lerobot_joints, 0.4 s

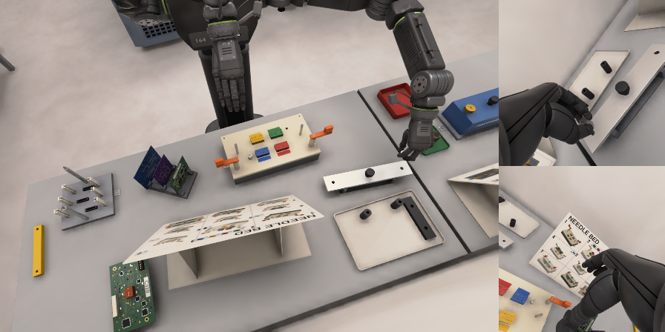R joints 141 11 -114 103 100 -67 86, 472 40 343, 0 0 -100, 100 0 0, 81, tips 13 -10 103, 18 89 104, 3 90 105, -11 90 102, -24 88 86. L joints 96 69 -110 70 107 -41 -16, 585 493 112, 1 0 -100, -98 18 -1, 5, tips 13 -30 104, 20 -46 105, 5 -50 105, -9 -35 47, -18 -35 43. Torso joints 737. Base. Camera 913 39 794, -46 0 -89, 13 99 -7
{"right_j1.pos": 141.4, "right_j2.pos": 11.4, "right_j3.pos": -113.7, "right_j4.pos": 102.5, "right_j5.pos": 100.2, "right_j6.pos": -67.1, "right_j7.pos": 86.2, "right_grip.pos": 100, "right_thumb_x.pos": 12.5, "right_thumb_y.pos": -10.3, "right_thumb_z.pos": 103.3, "right_index_x.pos": 17.8, "right_index_y.pos": 89.0, "right_index_z.pos": 104.3, "right_middle_x.pos": 3.3, "right_middle_y.pos": 89.6, "right_middle_z.pos": 105.3, "right_ring_x.pos": -10.6, "right_ring_y.pos": 89.9, "right_ring_z.pos": 102.2, "right_little_x.pos": -23.7, "right_little_y.pos": 87.8, "right_little_z.pos": 85.8, "left_j1.pos": 95.8, "left_j2.pos": 69.5, "left_j3.pos": -109.6, "left_j4.pos": 70.0, "left_j5.pos": 106.9, "left_j6.pos": -40.9, "left_j7.pos": -16.3, "left_grip.pos": 7, "left_thumb_x.pos": 12.7, "left_thumb_y.pos": -29.8, "left_thumb_z.pos": 104.0, "left_index_x.pos": 20.2, "left_index_y.pos": -45.7, "left_index_z.pos": 105.3, "left_middle_x.pos": 5.2, "left_middle_y.pos": -49.7, "left_middle_z.pos": 105.0, "left_ring_x.pos": -8.8, "left_ring_y.pos": -35.5, "left_ring_z.pos": 47.3, "left_little_x.pos": -18.3, "left_little_y.pos": -35.1, "left_little_z.pos": 42.8, "t1.pos": 737.1, "forward.pos": 0.0, "left.pos": 0.0, "turn_left.pos": 0.0}

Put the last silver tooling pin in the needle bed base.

{"right_j1.pos": 141.3, "right_j2.pos": 11.3, "right_j3.pos": -113.7, "right_j4.pos": 102.3, "right_j5.pos": 100.2, "right_j6.pos": -67.1, "right_j7.pos": 86.1, "right_grip.pos": 100, "right_thumb_x.pos": 12.5, "right_thumb_y.pos": -10.3, "right_thumb_z.pos": 103.3, "right_index_x.pos": 17.8, "right_index_y.pos": 89.0, "right_index_z.pos": 104.3, "right_middle_x.pos": 3.3, "right_middle_y.pos": 89.6, "right_middle_z.pos": 105.3, "right_ring_x.pos": -10.6, "right_ring_y.pos": 89.9, "right_ring_z.pos": 102.2, "right_little_x.pos": -23.7, "right_little_y.pos": 87.8, "right_little_z.pos": 85.8, "left_j1.pos": 95.6, "left_j2.pos": 69.3, "left_j3.pos": -109.5, "left_j4.pos": 69.6, "left_j5.pos": 107.2, "left_j6.pos": -41.0, "left_j7.pos": -16.6, "left_grip.pos": 0, "left_thumb_x.pos": 13.6, "left_thumb_y.pos": -41.5, "left_thumb_z.pos": 100.0, "left_index_x.pos": 19.0, "left_index_y.pos": -40.2, "left_index_z.pos": 102.7, "left_middle_x.pos": 4.9, "left_middle_y.pos": -43.4, "left_middle_z.pos": 102.2, "left_ring_x.pos": -8.5, "left_ring_y.pos": -35.2, "left_ring_z.pos": 47.6, "left_little_x.pos": -17.9, "left_little_y.pos": -34.7, "left_little_z.pos": 43.5, "t1.pos": 737.1, "forward.pos": 14.5, "left.pos": -122.0, "turn_left.pos": 13.5}
